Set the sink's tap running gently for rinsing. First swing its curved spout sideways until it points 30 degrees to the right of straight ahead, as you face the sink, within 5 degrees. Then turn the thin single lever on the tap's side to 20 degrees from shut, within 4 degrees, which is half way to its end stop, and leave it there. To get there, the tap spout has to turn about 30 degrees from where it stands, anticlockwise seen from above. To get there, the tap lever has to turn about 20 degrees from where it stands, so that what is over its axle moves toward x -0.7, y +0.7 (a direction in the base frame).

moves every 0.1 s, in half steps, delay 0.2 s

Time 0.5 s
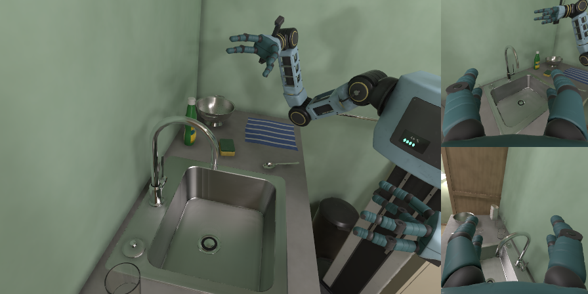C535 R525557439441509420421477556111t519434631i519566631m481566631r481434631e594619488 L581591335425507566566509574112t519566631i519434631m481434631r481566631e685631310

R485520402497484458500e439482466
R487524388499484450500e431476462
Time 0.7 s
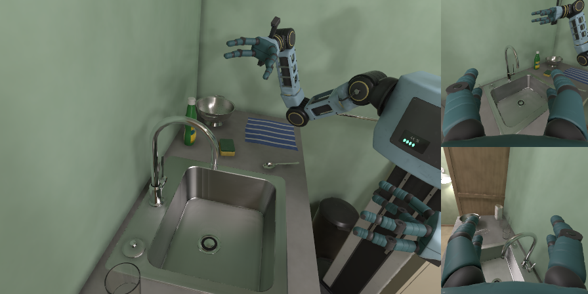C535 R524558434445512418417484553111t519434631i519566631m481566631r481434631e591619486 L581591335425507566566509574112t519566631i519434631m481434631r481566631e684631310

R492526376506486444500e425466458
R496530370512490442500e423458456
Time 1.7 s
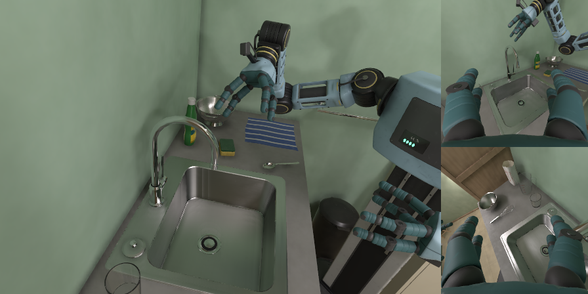C535 R520576389468566432430533564111t519434631i519566631m481566631r481434631e563599470 L581591335425507566566509574112t519566631i519434631m481434631r481566631e685631310

R457540533536574485500e480424495
R455532549532574493500e488434502
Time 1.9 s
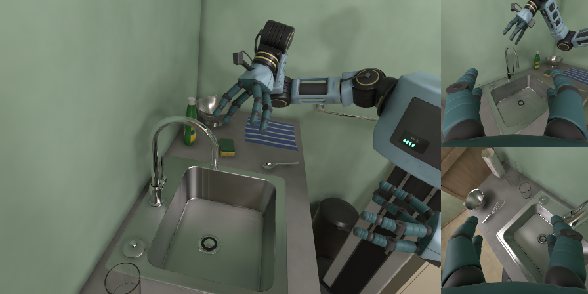C535 R517580388464576447446529579111t519434631i519566631m481566631r481434631e560593469 L581591335425507566566509574112t519566631i519434631m481434631r481566631e685631310

R456522559528570499500e492440502
R460514563524564503500e496450504
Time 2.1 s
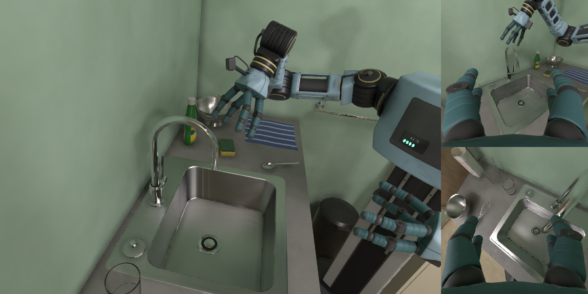C535 R513584391458583463465522591111t519434631i519566631m481566631r481434631e558586468 L581591335425507566566509574112t519566631i519434631m481434631r481566631e685631310

R464508561518558505500e498454506
R470504553514548504500e500466506
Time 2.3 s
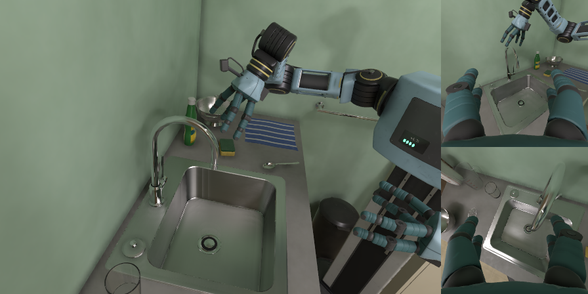C535 R509586397452585479484515598111t519434631i519566631m481566631r481434631e557581469 L581591335425507566566509574112t519566631i519434631m481434631r481566631e685631310

R479502543510536504500e500474504
R489500528506524504500
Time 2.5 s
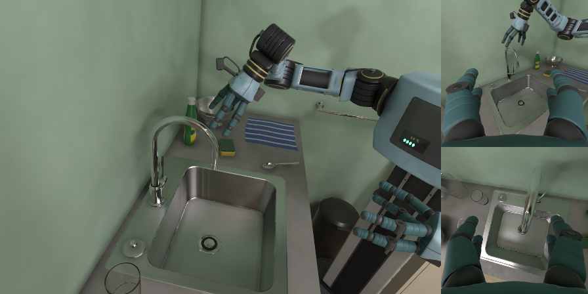C535 R506587401450586489496510599111t519434631i519566631m481566631r481434631e557577469 L581591335425507566566509574112t519566631i519434631m481434631r481566631e685630310

R496498516
hold
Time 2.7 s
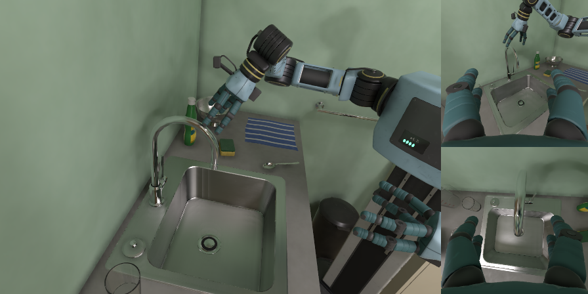C535 R504587406448585499510507599111t519434631i519566631m481566631r481434631e557575470 L581591335425507566566509574112t519566631i519434631m481434631r481566631e685631310

R502498502
hold
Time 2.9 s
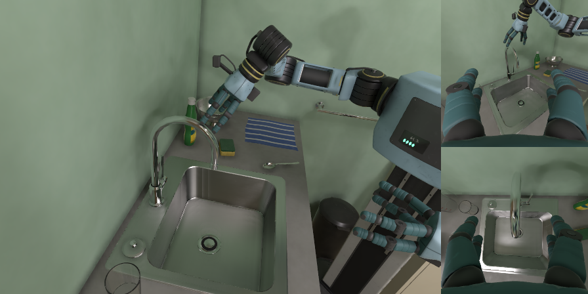C535 R503587407447585502513506599111t519434631i519566631m481566631r481434631e557574470 L581591335425507566566509574112t519566631i519434631m481434631r481566631e685631310

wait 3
R506498500
R508498500
hold
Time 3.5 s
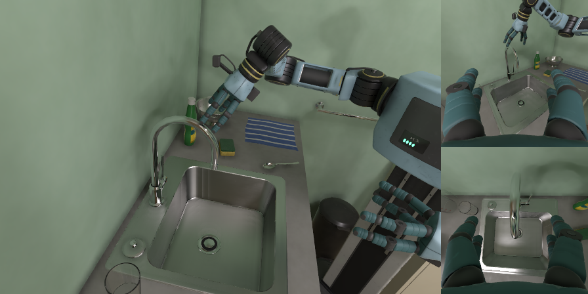C535 R503587407447585502513506599111t519434631i519566631m481566631r481434631e557574470 L581591335425507566567509574112t519566631i519434631m481434631r481566631e685631310

hold
hold
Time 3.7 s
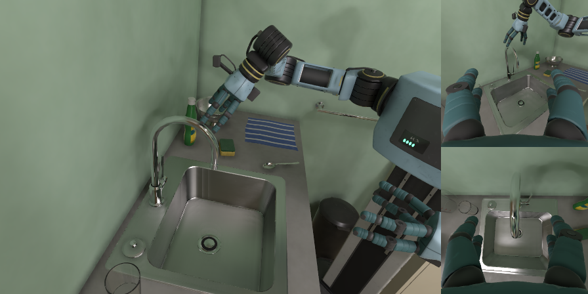C535 R503587407447585502513506599111t519434631i519566631m481566631r481434631e557574470 L581591335425507566567509574112t519566631i519434631m481434631r481566631e685631310

hold
R496510500t500511500i500490500m500490500r500510500
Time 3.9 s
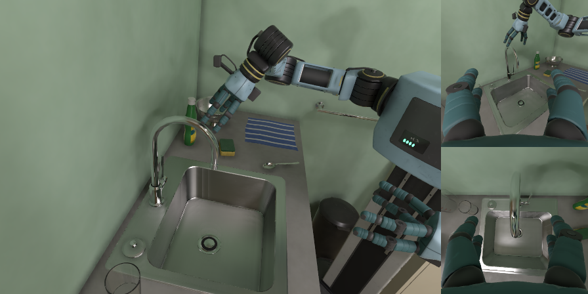C535 R504587407447585502513506599111t519434631i519566631m481566631r481434631e558574470 L581591335425507566567509574112t519566631i519434631m481434631r481566631e685631310

R488522502t500512500i500488500m500488500r500512500
R478536501t500511500i500489500m500489500r500511500
R474544501t500511499i500490499m500490499r500510499
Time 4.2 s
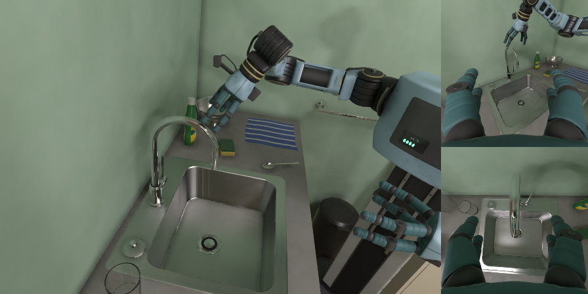C535 R503587407447585502513506599111t519437631i519564631m481564631r481436631e558574470 L581591335425507566567509574112t519566631i519434631m481434631r481566631e685631310

R474546501t500511500i500489500m500489500r500511500
R476540501t500511500i500489500m500489500r500511500
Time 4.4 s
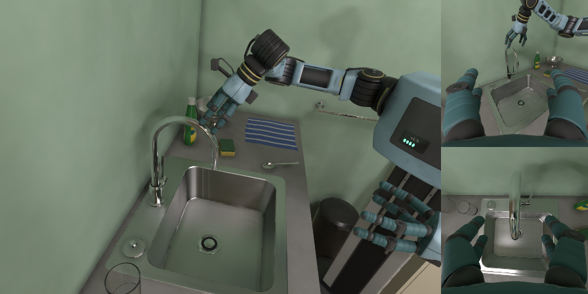C535 R502590407447585502513506599093t519446631i519555632m481555632r481445632e558575471 L581591335425507566566509574112t519566631i519434631m481434631r481566631e685631310

R482532501t500512500i500489500m500489500r500512500
R486524502t500512500i500489500m500489500r500511500
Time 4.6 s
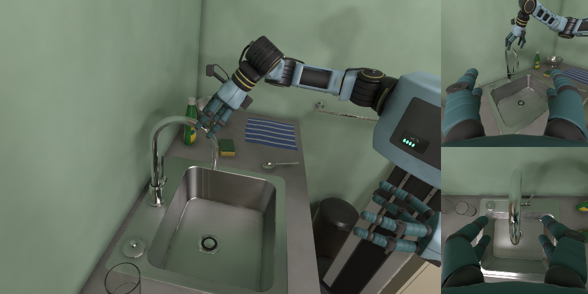C535 R499594407447585502513506599081t519453631i519550631m481550631r481450631e558576471 L581591335425507566566509574112t519566631i519434631m481434631r481566631e685631310

R494516502t500512500i500489500m500489500r500511500
Rt500512500i500488500m500489500r500511500
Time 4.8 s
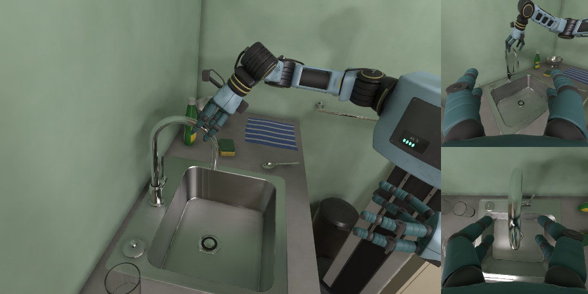C535 R497597407447585502513506599068t519459631i519543631m481543631r481457631e558577471 L581591335425507566566509574112t519566631i519434631m481434631r481566631e685631310

Rt500512500i500488500m500488500r500512500
R502498500t500512500i500488500m500488500r500512500
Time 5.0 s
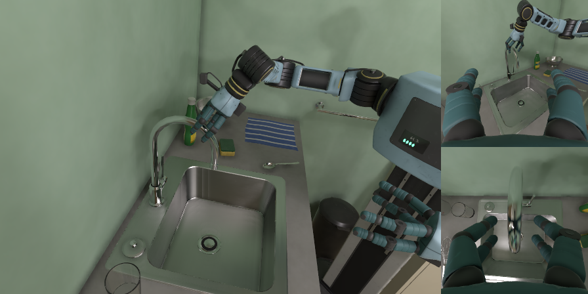C535 R496599407447585502513506599054t519467631i519537631m481537631r481463631e558578471 L581591335425507566566509574112t519566631i519434631m481434631r481566631e685631310

Rt500511500i500487500m500487500r500513500
Rt500506500i500488500m500487500r500512500
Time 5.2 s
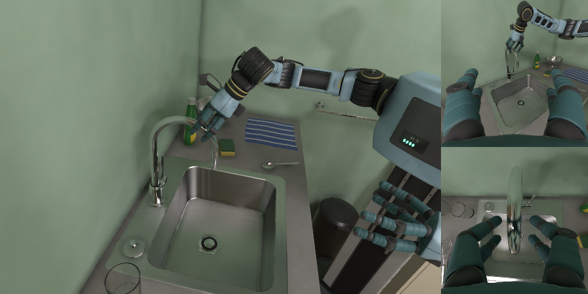C535 R496600407447585502513506599040t519474631i519530632m481531632r481470632e558578471 L581591335425507566567509574112t519566631i519434631m481434631r481566631e685631310

Rt500502500i500494500m500494500r500506500
Rt500502499i500498499m500498499r500502499
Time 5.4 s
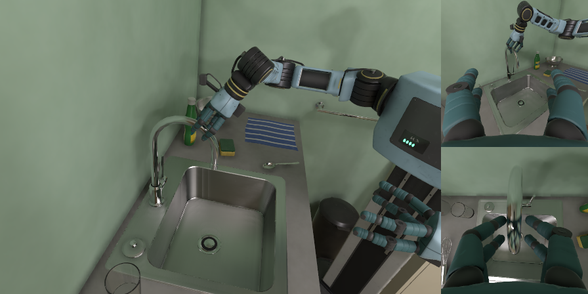C535 R496600407447585502513506599025t519481631i519523632m481523632r481477632e558578471 L581591335425507566567509574112t519566631i519434631m481434631r481566631e685631310

R504498504500498500500t500508497i500490496m500491496r500509496
R506498512500492500500t500514495i500482493m500483493r500517493
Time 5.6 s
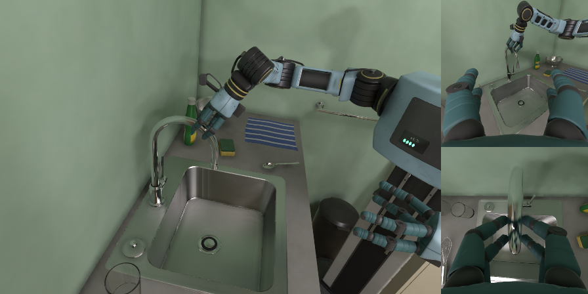C535 R496600407447585502513506599019t519483632i519519632m481518632r481482632e558578471 L581591335425507566566509574112t519566631i519434631m481434631r481566631e685631310

R507496522500484500500t500517493i500477490m500478490r500522490
R507496534500474500500t500517492i500475488m500476489r500523489
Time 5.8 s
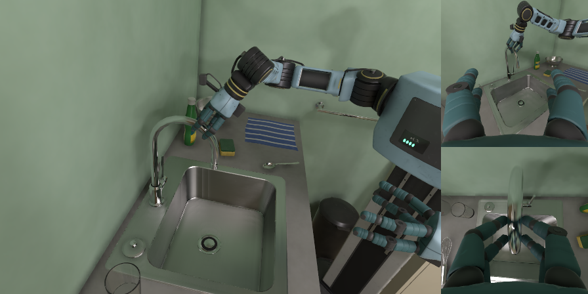C535 R496600407447585502513506599018t519483631i519518631m481518631r481483631e558578471 L581591335425507566567509574112t519566631i519434631m481434631r481566631e685631310

R507496544500468500500m500477489
R504496550500464502500t500516493i500477489r500521490
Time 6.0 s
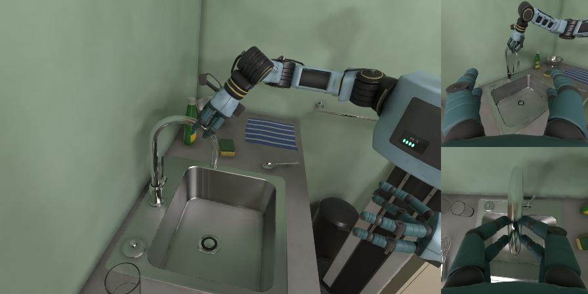C535 R496600408447585500510506599016t519485631i519517631m481517631r481484630e559578473 L581591335425507566567509574112t519566631i519434631m481434631r481566631e685631310

R502494552500462502500i500476489
R501494550500462500500i500475488m500476489r500522489
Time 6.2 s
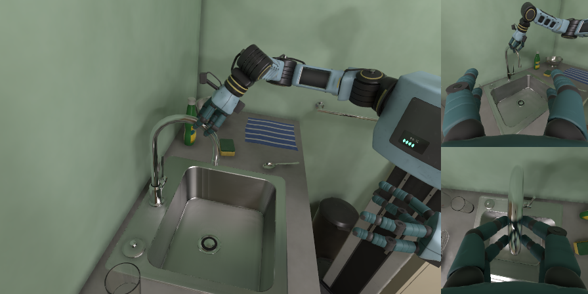C535 R496600412447585495501506600015t519485630i519517631m481517631r481485630e561577478 L581591335425507566567509574112t519566631i519434631m481434631r481566631e685631310

R497494550500464500500
R495494546500466500500
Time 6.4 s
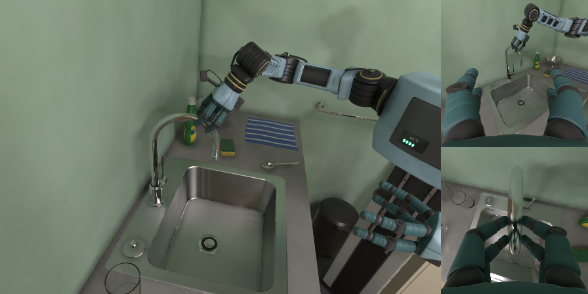C535 R496600416448585490490506599015t519485630i519517631m481517631r481485630e564576483 L581591335425507566567509574112t519566631i519434631m481434631r481566631e685631310

R495494540500470500500
R495494532500476500500
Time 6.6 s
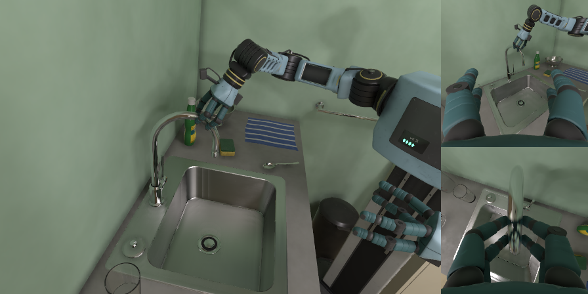C535 R496600420449585484479506598015t519485630i519517631m481517631r481485630e567575487 L581591335425507566567509574112t519566631i519434631m481434631r481566631e685631310

R497494520500484500500
hold
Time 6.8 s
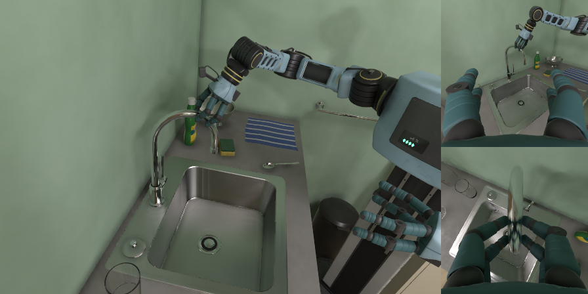C535 R495600423451585480470506595015t518485630i519517631m481517631r481485630e570574490 L581591335425507566567509574112t519566631i519434631m481434631r481566631e685631310

R504494504
hold
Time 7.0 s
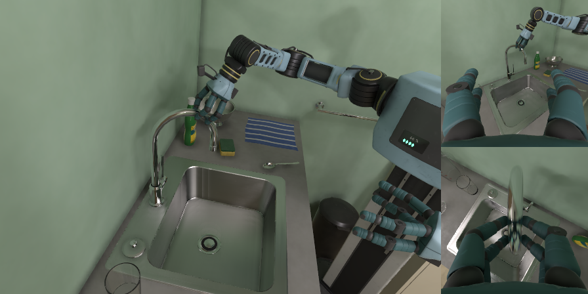C535 R494600425452585477465506593015t518485630i519517631m481517631r481485630e571574492 L581591335425507566567509574112t519566631i519434631m481434631r481566631e685631310

hold
hold
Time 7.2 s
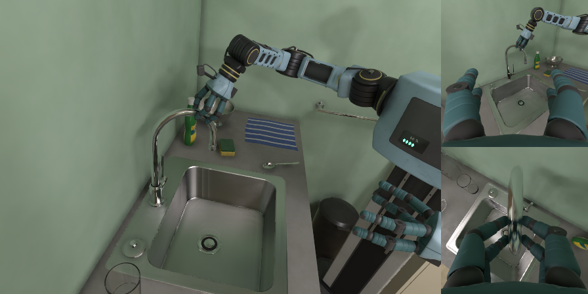C535 R494600425453585476464506593015t518485630i519517631m481517631r481485630e571574492 L581591335425507566567509574112t519566631i519434631m481434631r481566631e685631310

hold
hold
R506492502
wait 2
R508490500t500509496i500485494m500486494r500513495
R510486502t500501500i500499500m500499500r500501500
R516474506t500498500i500502500m500502500r500498500
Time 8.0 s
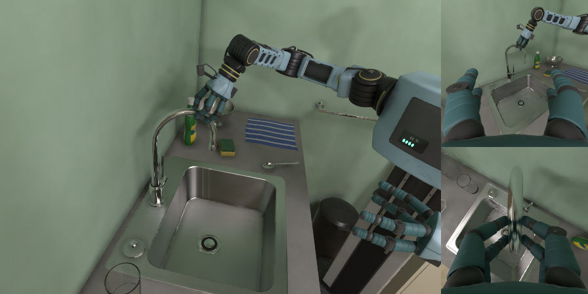C535 R494600426453585476464506593015t518485630i519517631m481517631r481485630e572574492 L581591335425507566567509574112t519566631i519434631m481434631r481566631e685631310

R524460515t500497500i500504500m500504500r500496500
R527450531500498502500t500491499i500508499m500508499r500491499
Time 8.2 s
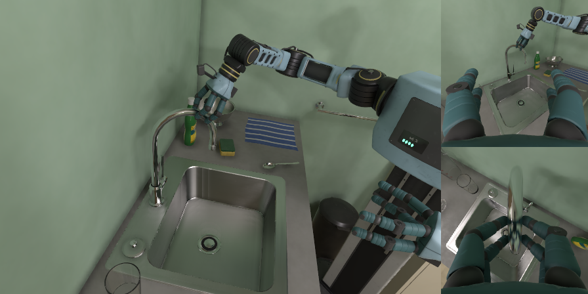C535 R494599426453585476464506593018t518483631i519518631m481518631r481483631e572574492 L581591335425507566567509574112t519566631i519434631m481434631r481566631e685631310

R525450545500496502500t500486500i500512500m500512500r500487500
R510462556500494502500t500489500
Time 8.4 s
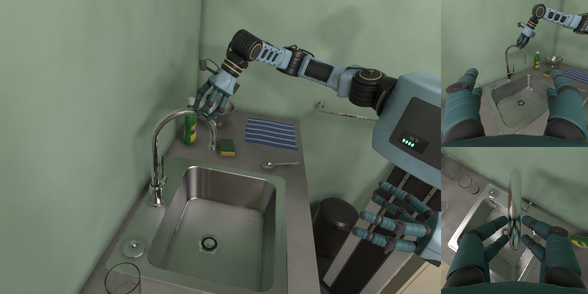C535 R496595427452585476464506593022t518482631i519520631m481520631r481481631e572573493 L581591335425507566567509574112t519566631i519434631m481434631r481566631e685631310

R498480562498492502500i500506500m500506500 L500500500
R482506565500490504500
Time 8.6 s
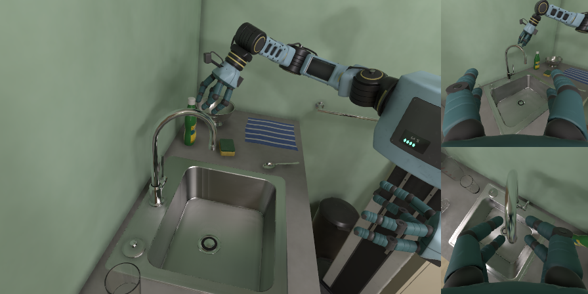C535 R498591431452584476463505593038t518472631i519527631m481527631r481474631e575572495 L581591335425507566567509574112t519566631i519434631m481434631r481566631e685631310

R470530567500486504500
R456558563500482506500
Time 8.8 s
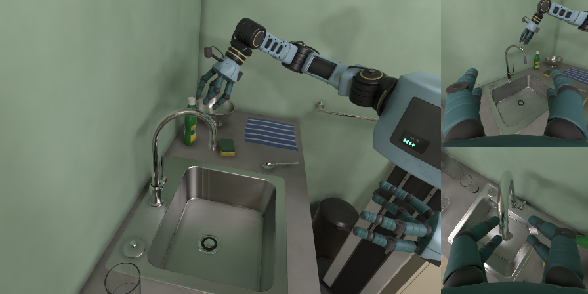C535 R497590436452584474460506592045t518469631i519530631m481530631r481470631e577570497 L581591335425507566567509574112t519566631i519434631m481434631r481566631e685631310

R444582554498478508500
R437602542498476512500
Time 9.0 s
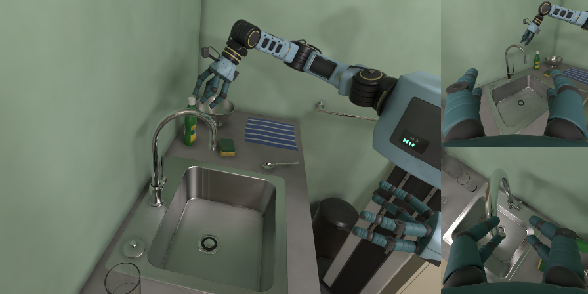C535 R494593442452583472456505590045t518469631i519531631m481531631r481469631e580569499 L581591335425507566567509574112t519566631i519434631m481434631r481566631e684631310

R433614528498474512500
R436620510500474512500
